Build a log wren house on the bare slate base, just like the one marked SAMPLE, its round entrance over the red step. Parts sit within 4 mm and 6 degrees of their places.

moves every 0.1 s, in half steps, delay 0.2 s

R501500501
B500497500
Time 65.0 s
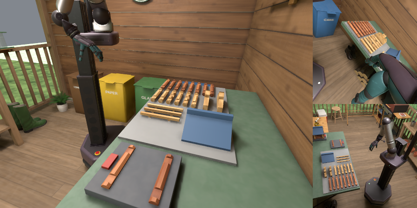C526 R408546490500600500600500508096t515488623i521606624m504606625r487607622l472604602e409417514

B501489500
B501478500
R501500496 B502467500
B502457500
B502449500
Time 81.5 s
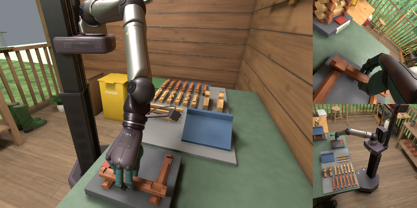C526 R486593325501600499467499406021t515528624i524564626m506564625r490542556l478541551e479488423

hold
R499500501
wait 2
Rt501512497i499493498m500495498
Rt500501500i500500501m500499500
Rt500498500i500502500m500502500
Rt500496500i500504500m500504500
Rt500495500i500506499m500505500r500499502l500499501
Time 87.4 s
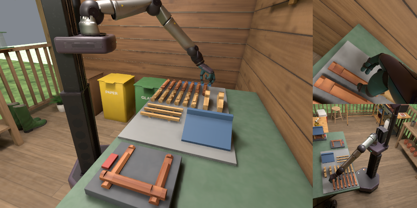C526 R589589516500600499595500468032t515523625i524570626m506570626r490540566l479539560e498477525

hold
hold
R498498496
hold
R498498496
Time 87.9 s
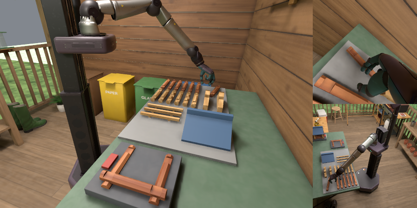C526 R590589516500600500595500468032t515523625i524570626m506570626r490540566l479539560e498477525

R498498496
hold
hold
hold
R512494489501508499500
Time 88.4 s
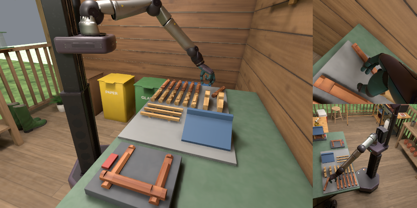C526 R590589516500600500595500468032t515523625i524570626m506570626r490540566l479539560e498477524

R527490479501516499500
R545488465500526500500
R558488455500534500500
R564490452500538500500
R564494455500540500500
R554504460500532500500
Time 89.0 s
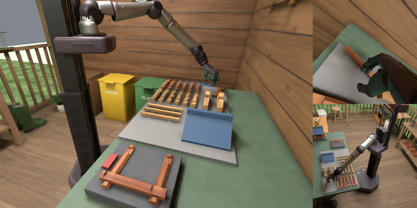C526 R598587510500600500588500453032t515523625i524570626m506570626r490540566l479539560e501485520

R539512468500524500500
R520512480
hold
hold
hold
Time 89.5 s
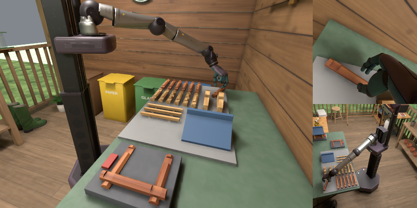C526 R608589503499600500577500436032t515523625i524570626m506570626r490540566l479539560e503505508

hold
R497510497
R497522497
R493532496501500499500
R491522498
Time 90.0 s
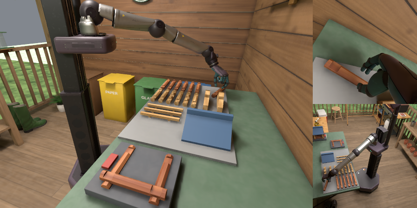C526 R609590503500600500577500437032t515523625i524570626m506570626r490540566l479539560e502509505

R493510499
hold
hold
hold
hold
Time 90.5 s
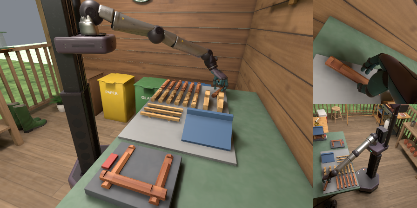C526 R608594503500600500577500437032t515523625i524570626m506570626r490540566l479539560e502513503

hold
R494496498
Re504482514
Re507474522
R496494499e507474525
Re506478524
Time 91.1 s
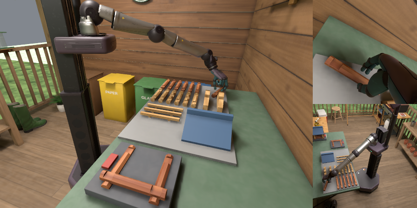C526 R608594503500600500577500436032t515523625i524570626m506570626r490540566l479539560e502510506

Re504484522
Re503492518
Re502498515
Re502502513
R497498497e501504508
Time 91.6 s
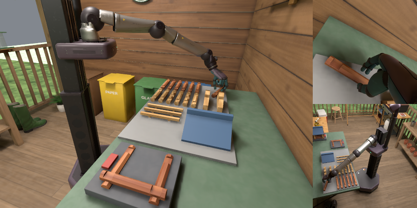C526 R608594503500600500577500437032t515523625i524570626m506570626r490540566l479539560e503506511

Re501504508
Re500508506
R497500497e500510503
Re500510500
hold
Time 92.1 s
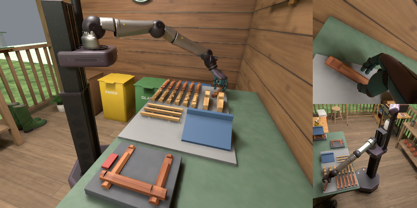C526 R608594503500600500577500437032t515523625i524570626m506570626r490540566l479539560e503506513

hold
hold
R505508507
R511516515
R509524514499500501500
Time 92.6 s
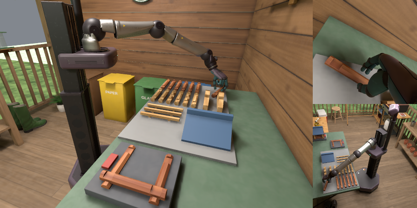C526 R609594504500600500577500436032t515523625i524570626m506570626r490540566l479539560e503507513

R505524507
R499518501
hold
hold
hold
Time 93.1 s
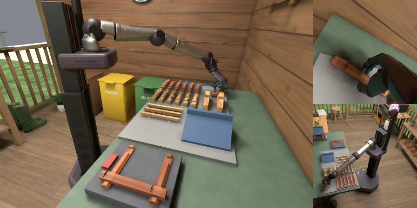C526 R610599505500600500577500436032t515523625i524570626m506570626r490540566l479539560e503517510

Rt500506500i500493500m500494500
hold
Rt500506500i500492500m500494500
Rt500501499i499497499m500499499
Rt501510497i499494498m500496498r500500499l500500499
Rt502518495i498491497m500493497r500500497l501500497
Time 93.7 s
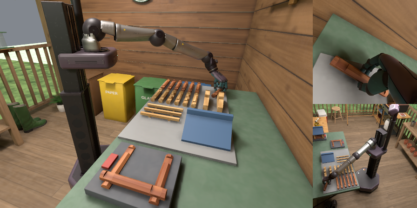C526 R610599505500600500577500437024t515527625i524564626m506565626r490540566l479539560e503517510

R497494497t502524492i498488496m500490496
R496476496r500500497l501501497
R494454492t502522493r500500497l501501497
R485422481
R474402466500502500500r500500497l500500498
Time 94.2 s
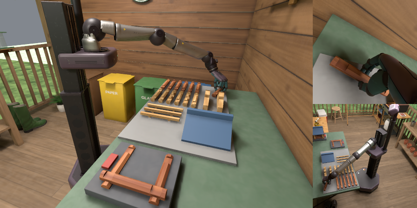C526 R610596505500600500577500437021t515529624i524564626m507565625r490540562l479540556e503513511

R459394447
R445400433500504500500r500501497l500500498
R434414418500506500500
R428428407500506500500
R423444400500508500500t503522493r500501498l500501499
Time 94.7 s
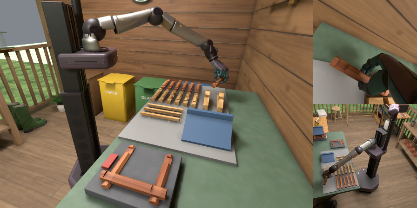C526 R600573492500600500576500435021t515529624i524564626m507565625r490541558l479540553e499483515

R421454396500508500500
R418464393499510501500
R417470392499512501500r500501499l500501499
R417476392500514500500
R417480392500514500500
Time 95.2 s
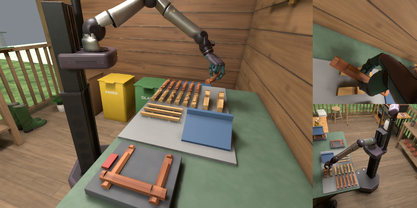C526 R584565471500600500571499430021t515529624i524564626m507565625r490542557l478541552e492464511

R417486392500516500500
R417490392501518501500
R417494392501522501500
R418496390499524501500
R417500392499524501500
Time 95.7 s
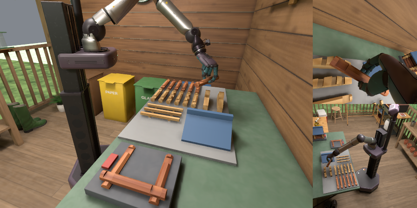C526 R566562447500600500562500421021t515529624i524564626m507565625r490542556l478542551e487455502

R417504392500526500500
R415506390500528500500
R415508390500530500500
R417510392500530500500
R417512392500532500500
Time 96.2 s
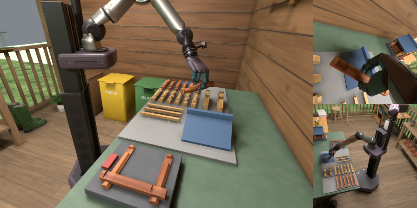C526 R546563421500600500542500409021t515529624i524564626m507565625r490542556l478542551e487452494

R417516392499534501500
R417518395499534501500
R417520395500534500500
R418520393499536499500
R418524393499536499500
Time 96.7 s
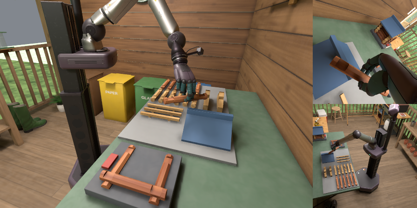C526 R528567397500600500518500402021t515529624i524564626m507565625r490542556l478542551e490455483

R419526396500536500500
R419530396500536500500
R419532396500536500500e505542422
R420536397500534500500
R422542399500534500500
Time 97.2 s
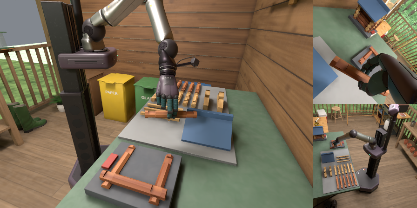C526 R512573376500600500493500400021t515529624i524564626m507565625r490542556l478542551e492463467

R425548404499530501500
R432554413497528500500
R447554437497520500500
R464548460499514499500
R480530480
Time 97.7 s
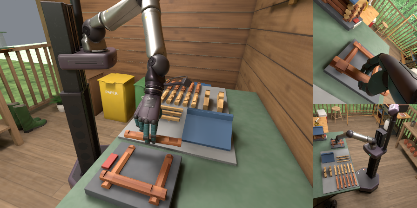C526 R497585356500600500471500404021t515529624i524564626m507565625r490542556l478542551e492476450

hold
R497502500
hold
hold
hold
Rt504522493r499501500
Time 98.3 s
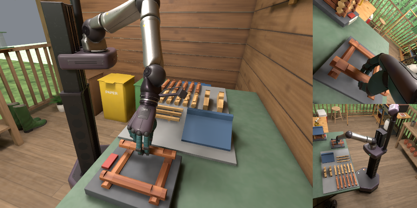C526 R495589353500600500468500405021t515529624i524564626m507565625r490542556l478542551e493480447

R499498504
hold
hold
hold
R499504501
R501512501503500500500
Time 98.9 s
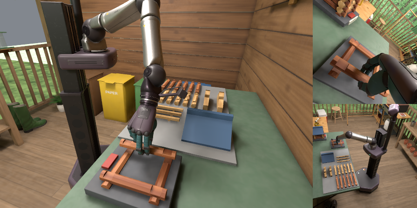C526 R495589353500600500468500405021t516529624i524564626m507564625r490543556l478542551e493480448

R501520501
R500524500
R497524503
R497520503
hold
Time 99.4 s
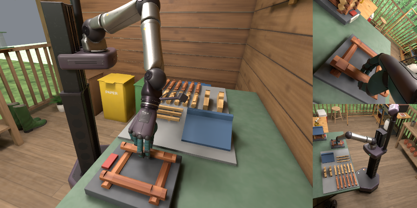C526 R495593353500600501468501405021t516529624i524564626m507564625r490543556l478542551e493483446

R499504501
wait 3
Rt501511497i500494498m499495498
Rt501500500i500499500m500499500
Rt500498500i500502500m500502500
Rt500496500i499504500m500504500
Rt500496500i499504500m500505500
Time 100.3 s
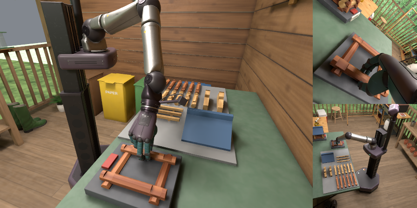C526 R495595353500600501468501405024t516527625i524565626m506565625r490543556l478542551e493484446

Ri500503500m500503500
Rt500499500i500503500r500499502l501498502
Ri500501500r500498506l501498506
R499488501r500499504l500499504
R499468501l500499503
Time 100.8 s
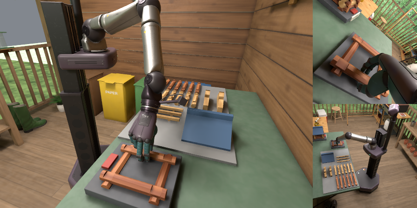C526 R495595353500600501468501405032t515523624i523570626m506570625r490541559l479540553e493484446

R504444514499494499500r500500502l500500502
R515422535499484499500
R528420556499472499500l501500502
R539430574499464501500r500500502l501500502
R542448582499458501500r500500502
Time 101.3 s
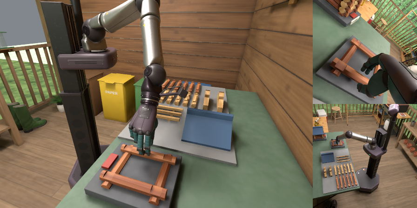C526 R497585356500600500474500404032t515523624i523570626m506570625r490541563l478539557e491473451

R543462584500456500500r500500502
R542470582499454499500l500500501
R542476580499454499500r500499501
R542482580499454499500
R542484580500454500500
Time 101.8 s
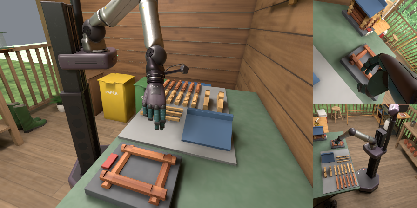C526 R507575374500600499506499400032t515523624i523570626m506570625r490541565l479539559e487458462

R542488582500454500500
R542488582500454497500
R543492584500456497500
R543492584499456499500
R547494589500454500500
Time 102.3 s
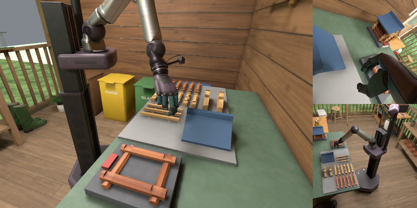C526 R517572392501600498540498408032t515523624i523570626m506570625r490540566l478539560e482450466

R550496592500454500500
R551498596500454497500
R554502602500456497500
R556504609499456499500
R559506611499458499500e509500535
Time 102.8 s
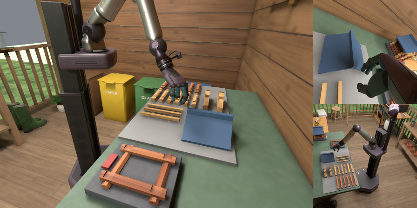C526 R528571412502600498569497428032t515523624i523570626m506570625r490540566l478539560e479446469

R561508615500460500500e515506540
R561512615500464500500e520510544
R561514615501470499500
R561520615500474497500
R559524614500478500500
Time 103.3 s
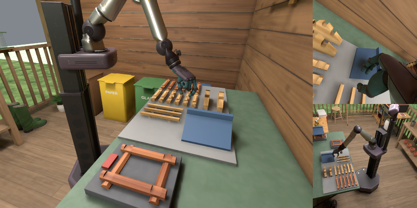C526 R542573437503600498588496452032t515523624i523570626m506570625r490540566l478539560e482447479

R561530612500482500500
R559536608500486500500
R556546603500488497500
R543550584
R528552556500496500500
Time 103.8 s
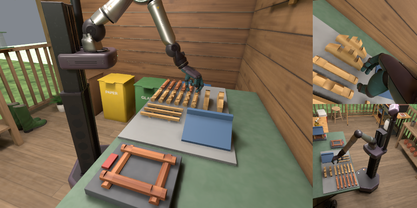C526 R557581464504600498594496466032t515523624i523570626m506570625r490540566l478539560e489455494

R516540530500498500500
R506522511
hold
hold
hold
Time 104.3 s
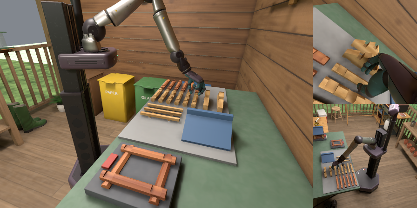C526 R561589472504600498595496468032t515523624i523570626m506570625r490540566l478539560e493463501

hold
hold
R497500497
R498500496
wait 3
R499510499
R499522499
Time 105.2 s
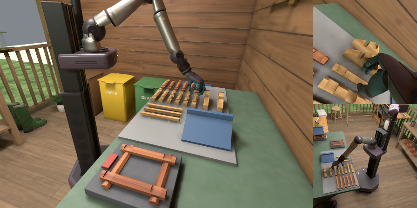C526 R561589471504600498595496468032t515523624i523570626m506570625r490540566l478539560e493463501

R500536497
R501540499
R500536497
R499530499
hold
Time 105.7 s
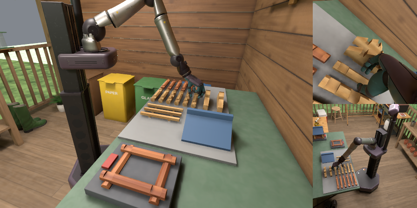C526 R561595471504600498595496468032t515523624i523570626m506570625r490540566l478539560e496469501

hold
R499500499
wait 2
Rt500505500i500493499m500496500
hold
Rt499505500i500494500m500495500
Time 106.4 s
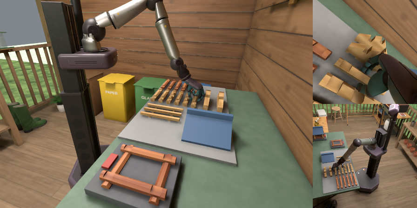C526 R561599471504600498595496468030t516524624i523568626m506569625r490540566l478539560e497471502

Rt499500500i500501500m500495500
Rt500501500i500499500m499500500
Rt501509498i500495499m500497499r500500499l501500499
Rt502518495i499491498m500494497r500500497l501500497
Rt502523493i498489497m500490496
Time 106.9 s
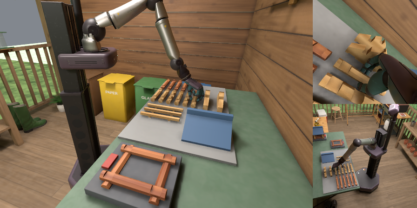C526 R561598471504600498595496468024t515527625i524565626m506565625r490540566l479539560e497471502

R499488499t502521493i498489496r500500497l501500497
R499468499t502521493i498488496m499489496r500500497l501500497
R498438496
R498410490r500500497l500500498
R499398467m500490496r500501497l500500498
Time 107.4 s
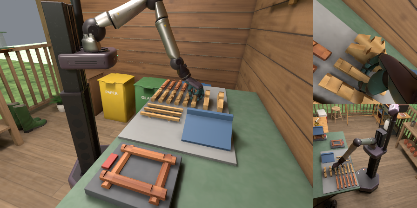C526 R561594471504600498595496468021t515529624i523564625m506564625r490540561l479539555e496467501

R499404435
R497422404r500501498l500501498
R494438383
R491452374
R486464370r500501499l500501499
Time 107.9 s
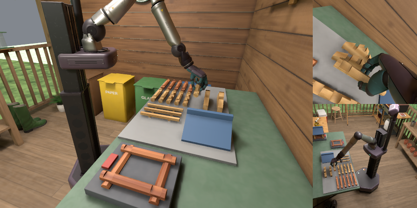C526 R561576459504600498595496468021t515529624i523564625m507564625r490541558l479540552e487452483

R481474371
R478478368
R472482369r499501499l500501499
R469486369
R464490372
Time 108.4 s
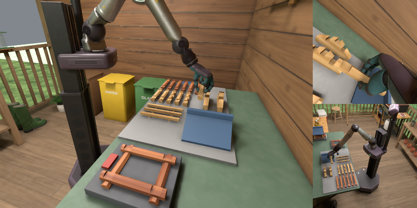C526 R558569428504600498595496468021t515529624i523564625m507564625r490542556l478541551e476450452

R458492372
R455494372
R451496374e399558384
R449498377e400566396
R446500377e402570408
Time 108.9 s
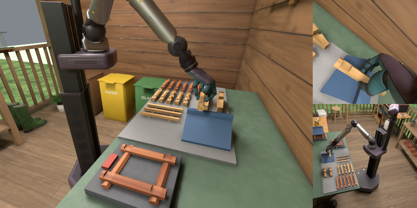C526 R550568402504600498595496468021t515529624i523564625m507564625r489542556l478542551e457458425

R442502379
R439504382
R435508386
R431510388
R428514388
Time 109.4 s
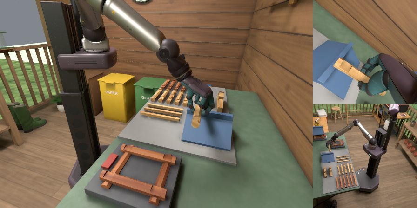C526 R537569372504600498595496468021t515529624i523564625m507564625r489542556l478542551e437474408

R425516391
R423522394
R420526400
R419536404
R422544413
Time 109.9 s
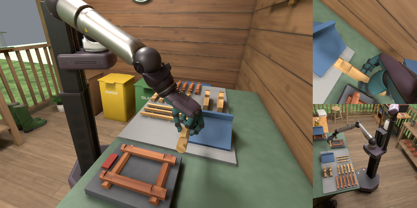C526 R520573348504600499595496468021t515529624i523564625m507564625r489542556l478542551e424490401

R435552429
R455552455
R475542477
hold
R496508499
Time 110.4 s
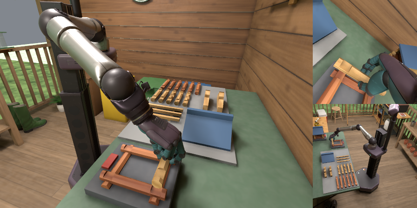C526 R508583334504600499595496468021t515529624i523564625m507564625r489542556l478542551e420504399

hold
hold
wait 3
R502496504
hold
hold
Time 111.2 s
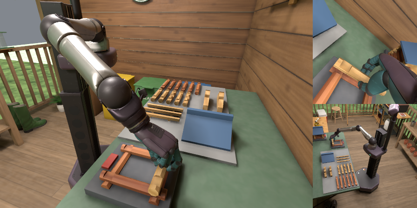C526 R507585333504600498595496468021t515529624i523564625m507564625r489542556l478542551e420505399

hold
R499504504
R499512504500498503500e501514501
R499520504
R499524501
R499524501
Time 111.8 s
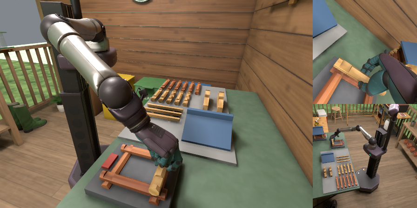C526 R507587334503600499595497469021t515529624i523564625m507564625r489542556l478542551e420506399

R500520503
R500512503500502500500
hold
R499500501
hold
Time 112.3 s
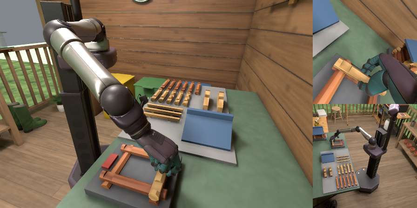C526 R507591334503600499595497468021t515529624i523564625m507564625r489542556l478542551e421509399

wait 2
Rt501516496i499491498m499492497
Rt500505499i500497499m500497499
Rt500499500i500501500m500501500
Rt500497500i500503500m500503500
Rt500496500i500504500m500504500
hold
Ri500503500m500502500r500499502l500499501
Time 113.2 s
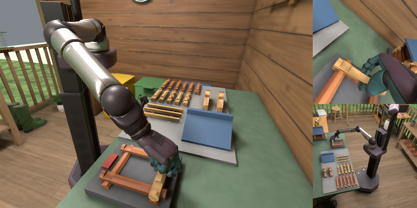C526 R507591334503600499595497468027t515526624i523567626m506567625r489542556l478542551e421509399

Ri500501500r500498506l501497503
R499494501r500499505l500499504
R500476503l501499503
R502454504r500500502l501499506
R516424512r500500502
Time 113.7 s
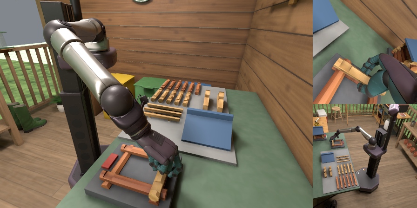C526 R507589334503600499595497468031t515524624i524570626m506569625r490541561l478540555e421508399

R534404522
R561406540r500500502
R580420560r500500502
R590444580r500500502e539442513
R592462592r500500502
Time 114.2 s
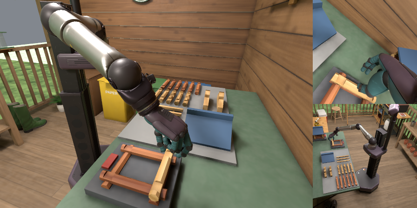C526 R516573339503600499595497468031t515524624i524570626m506569625r490541564l479539559e424494400

R587476604
R582486610
R572492617
R567498621500500497500
R557502625
